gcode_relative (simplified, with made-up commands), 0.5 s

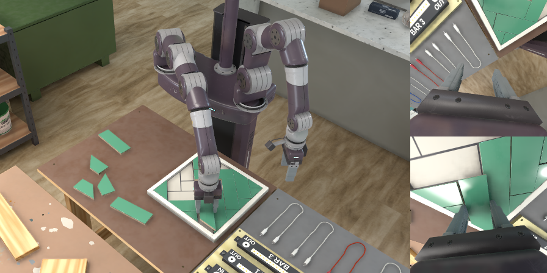R 394 235 48, -1 1 -100, -63 78 1, 51. L 201 435 212, 0 0 -100, -78 -62 0, 66. Base. Camera 1364 792 1382, -64 -39 -66, -56 83 6

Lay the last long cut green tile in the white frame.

T1 G91 G1 X4.3 Y-2.9 Z-7.8 A0.0 B-0.4 C0.0 S45.2
